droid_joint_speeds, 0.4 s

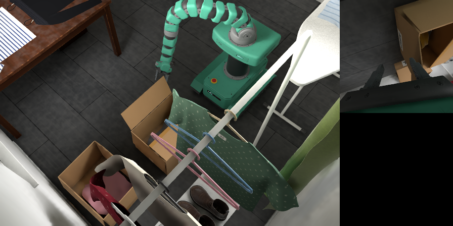R joints 41 24 7 25 -77 -10 24, 512 -303 350, 56 16 -81, -3 98 18, 70. Torso joints 28. Camera 1385 691 2321, -33 -34 -88, -68 73 -3

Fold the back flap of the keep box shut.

[0.03, -0.05, -0.22, 0.01, -0.23, -0.02, 0.68, 0.37, 0.000]
